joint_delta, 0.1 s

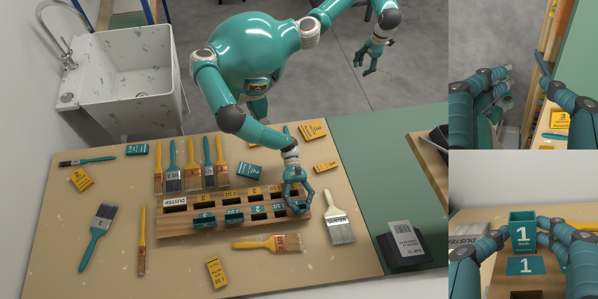R joints 126 34 -122 96 25 -85 -136, 692 -98 89, 94 -26 -21, -26 -96 0, 29, tips 0 -23 146, 12 23 147, -12 23 146. L joints 109 134 -70 134 -64 93 18, 276 422 177, -1 1 -100, 99 -16 -1, 41, tips 0 29 146, 12 -29 147, -12 -29 147. Torso joints 397. Base. Camera 842 -411 1010, -46 14 -88, 37 93 -5

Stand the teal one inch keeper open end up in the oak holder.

R500500500500500500500502t500499500i500502500m500502500 L500500500500500500500501t500500500i500500500m500500500 B500500500
